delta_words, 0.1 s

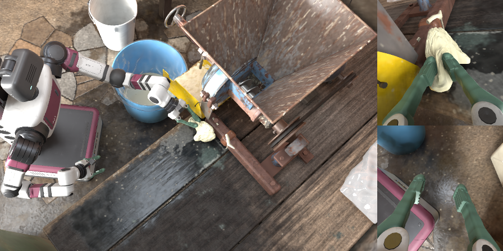R -279 1766 420, 53 73 44, 37 27 -89, 51. L 165 1491 550, 82 37 -44, -47 1 -88, 9. Camera 2141, 8 94 34, 100 -9 0

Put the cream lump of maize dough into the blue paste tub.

R right 0 L left 6 up 27 near 5 tipaway 2 cw 2 tipleft 3 close 1
